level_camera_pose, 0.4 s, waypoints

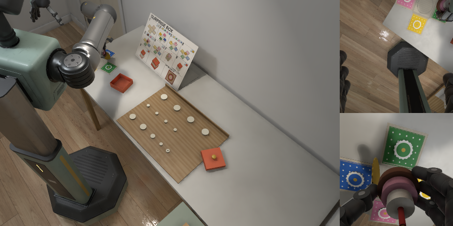R -417 1149 1270, -1 100 -6, -25 -6 -97, 52, tips 0 -33 145, 23 29 146, 0 37 147, -23 30 146. L -626 856 1193, 0 100 0, 95 0 -31, 126, tips 0 76 145, 23 -74 147, 0 -74 147, -23 -74 147. Base. Camera 1252, 1 82 58, 100 -1 0
R396787568499600494475494403052t500500500i500500500m500500500r500500500 L344714548500600500595500469126t500500500i500500500m500500500r500500500 B500500500

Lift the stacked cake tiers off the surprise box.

R411787569501600495520495402038t500512498i500497500m500488498r500497500 L343714548
